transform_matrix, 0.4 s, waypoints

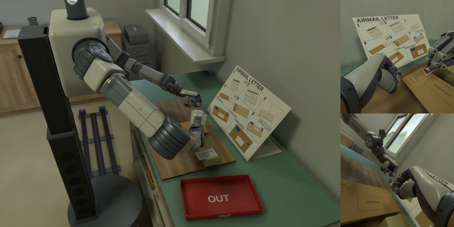R 503 -125 93, 35 62 -70, 33 62 71, 0, tips 15 41 123, 23 53 125, 6 53 125, -10 43 56, -22 42 51. L 555 -30 71, 16 -62 -77, -91 21 -35, 0, tips 21 -44 80, 17 -48 124, 7 -44 74, -10 -40 66, -23 -38 59. Base. Camera 58 -1005 854, 27 76 -60, 95 -32 2
right matrix: -0.874 0.333 0.354 0.503 0.486 0.620 0.615 -0.125 -0.015 0.710 -0.704 0.093; gripper: 0.000; thumb: 0.015 0.041 0.123; index: 0.023 0.053 0.125; middle: 0.006 0.053 0.125; ring: -0.010 0.043 0.056; little: -0.022 0.042 0.051
left matrix: -0.376 -0.913 0.155 0.555 -0.759 0.208 -0.617 -0.030 0.531 -0.350 -0.772 0.071; gripper: 0.000; thumb: 0.021 -0.044 0.080; index: 0.017 -0.048 0.124; middle: 0.007 -0.044 0.074; ring: -0.010 -0.040 0.066; little: -0.023 -0.038 0.059
base: 0.000 0.000 0.000

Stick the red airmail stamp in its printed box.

right matrix: -0.999 0.027 0.025 0.538 0.037 0.718 0.695 -0.084 0.001 0.696 -0.718 0.073; thumb: 0.016 0.046 0.122; index: 0.023 0.050 0.123; middle: 0.006 0.051 0.124; little: -0.021 0.041 0.051
left matrix: -0.354 -0.922 0.156 0.558 -0.760 0.187 -0.622 -0.031 0.545 -0.339 -0.767 0.071; index: 0.017 -0.047 0.125
